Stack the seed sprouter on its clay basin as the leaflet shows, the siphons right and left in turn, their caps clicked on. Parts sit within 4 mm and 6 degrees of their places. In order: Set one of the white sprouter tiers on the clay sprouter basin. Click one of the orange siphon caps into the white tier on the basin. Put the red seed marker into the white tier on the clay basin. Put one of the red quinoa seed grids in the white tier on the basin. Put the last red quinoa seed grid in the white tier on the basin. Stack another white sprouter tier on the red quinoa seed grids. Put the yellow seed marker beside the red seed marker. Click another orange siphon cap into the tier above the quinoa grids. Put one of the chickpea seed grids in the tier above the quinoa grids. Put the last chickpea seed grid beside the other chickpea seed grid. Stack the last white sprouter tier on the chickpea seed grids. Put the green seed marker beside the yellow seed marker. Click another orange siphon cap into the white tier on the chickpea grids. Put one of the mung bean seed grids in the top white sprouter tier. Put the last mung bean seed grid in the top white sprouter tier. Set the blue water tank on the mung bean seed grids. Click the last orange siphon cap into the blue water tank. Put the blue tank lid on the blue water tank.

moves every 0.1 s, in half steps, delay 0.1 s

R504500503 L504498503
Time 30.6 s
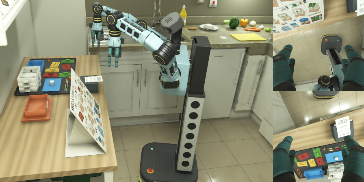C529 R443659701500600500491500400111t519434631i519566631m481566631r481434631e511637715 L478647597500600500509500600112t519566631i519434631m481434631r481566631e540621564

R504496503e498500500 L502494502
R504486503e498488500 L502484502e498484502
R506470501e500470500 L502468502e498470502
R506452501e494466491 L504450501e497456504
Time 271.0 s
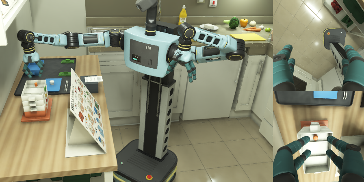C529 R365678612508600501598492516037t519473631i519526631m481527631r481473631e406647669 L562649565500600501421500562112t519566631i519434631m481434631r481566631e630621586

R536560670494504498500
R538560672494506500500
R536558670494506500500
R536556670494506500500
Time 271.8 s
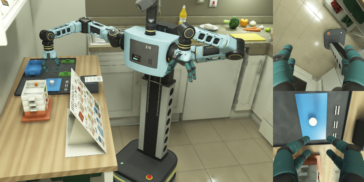C529 R374696663505600494599496512037t519473631i519527631m481527631r481473631e422637724 L562649565500600500421500561112t519566631i519434631m481434631r481566631e630621586

R534558670494506502500
R534558666494506502500
R531554660496506504500
R526544633496504504500e570492536
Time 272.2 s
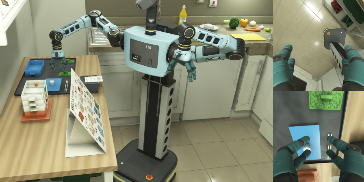C529 R378705689503599490600498509037t519473631i519527631m481527631r481473631e437630736 L562649565500600500421500561112t519566631i519434631m481434631r481566631e630621586

R522532599498504502500
R513520559
hold
hold
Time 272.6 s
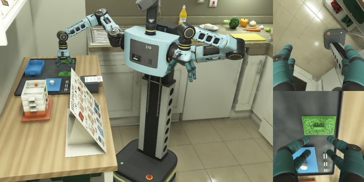C529 R382711707501599488600500506037t519473631i519527631m481527631r481473631e447629741 L562649566500600500421500561112t519566631i519434631m481434631r481566631e630621586

hold
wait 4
R500500498
hold
hold
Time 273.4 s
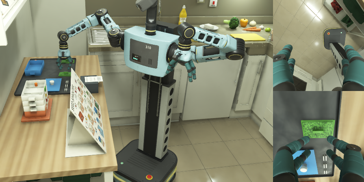C529 R382712708501599488600500506037t519473631i519527631m481527631r481473631e447629741 L562649565500600500421500562112t519566631i519434631m481434631r481566631e630621586

hold
R502514500
R502528500
R500540500
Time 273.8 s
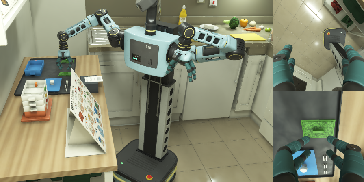C529 R382713708501599488600500506037t519473631i519527631m481527631r481473631e447629741 L562649565500600500421500561112t519566631i519434631m481434631r481566631e630621586

R500542500
R500540500500500502500
R502536500
R502524502
